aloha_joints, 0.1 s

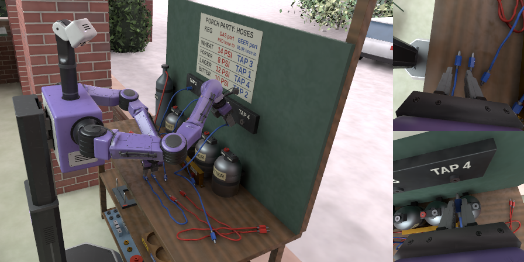R joints 89 41 115 82 31 103 4, 682 -240 359, 57 0 -82, -1 -100 0, 18. L joints 85 -12 72 81 47 120 139, 362 -72 68, 3 42 -91, 100 -6 0, 31. Torso joints 758. Base. Camera -166 -1292 984, 48 75 -45, 86 -50 8
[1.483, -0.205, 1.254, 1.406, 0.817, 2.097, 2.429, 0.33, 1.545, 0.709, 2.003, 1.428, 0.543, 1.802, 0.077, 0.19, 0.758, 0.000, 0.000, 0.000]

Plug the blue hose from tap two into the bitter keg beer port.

[1.493, -0.149, 1.280, 1.438, 0.805, 2.056, 2.425, 0.33, 1.550, 0.682, 2.001, 1.378, 0.545, 1.788, 0.061, 0.00, 0.758, 0.000, 0.000, 0.000]
